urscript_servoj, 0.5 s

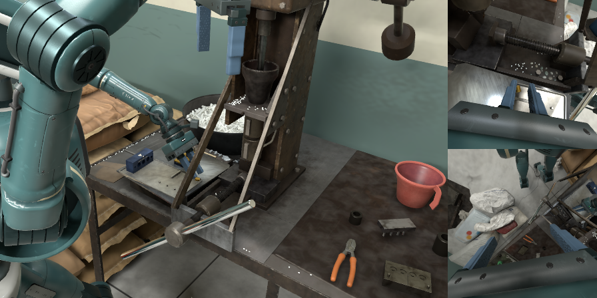R joints 169 20 -141 67 -25 115 -153, 358 -213 596, 0 0 -100, 0 100 0, 110. L joints 87 63 -111 104 -80 30 -25, 499 213 82, 36 -53 -76, -83 -56 0, 24. Torso joints 316. Base. Camera 87 -818 800, 38 78 -49, 91 -41 6
servoj([2.9580, 0.3501, -2.4634, 1.1631, -0.4308, 2.0141, -2.6764]) # right
rq_move(0) # right
servoj([1.5212, 1.1016, -1.9308, 1.8164, -1.3932, 0.5183, -0.4397]) # left
rq_move(199) # left
set_torso([0.316])
set_base([0.000, 0.000, 0.0000])

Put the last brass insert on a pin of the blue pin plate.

servoj([1.4987, 1.0943, -1.9314, 1.8010, -1.3907, 0.5007, -0.4562]) # left
set_base([0.000, 0.000, 0.0001])
